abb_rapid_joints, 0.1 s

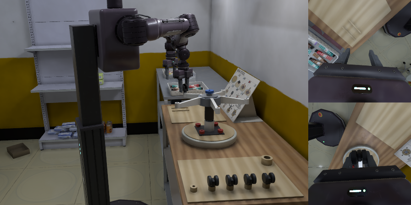R joints 93 -16 -114 63 -71 12 62, 467 116 239, 1 -4 -100, 95 30 0, 37. L joints 103 55 -126 78 -67 12 -135, 521 418 251, 0 0 -100, -93 -37 0, 59. Torso joints 851. Base. Camera -297 -1377 693, 34 89 -30, 93 -37 -3
T_ROB_R: MoveAbsJ [93.0,-15.6,-113.9,62.9,-71.2,12.1,62.4], vmax, fine, tool0;
T_ROB_R: g_MoveTo 37.2;
T_ROB_L: MoveAbsJ [103.4,55.4,-126.2,78.4,-66.5,12.0,-135.0], vmax, fine, tool0;
T_ROB_L: g_MoveTo 59.0;
Set_torso [850.5];
Set_base [0.0,0.0,0.0];

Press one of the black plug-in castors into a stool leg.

T_ROB_R: MoveAbsJ [92.8,-15.4,-114.1,63.2,-70.9,11.7,62.3], vmax, fine, tool0;
T_ROB_R: g_MoveTo 27.2;
T_ROB_L: MoveAbsJ [103.5,55.6,-126.2,78.6,-66.6,12.0,-135.0], vmax, fine, tool0;
